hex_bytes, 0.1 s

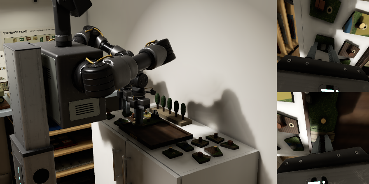R -13 645 1714, 0 100 -1, 72 -1 -70, 14. L -82 657 1920, -1 100 0, 43 0 -90, 36. Base. Camera 1481, -1 28 96, 100 3 0

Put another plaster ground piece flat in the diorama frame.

80A800809800800800FFE800800800800800800FB2800800800
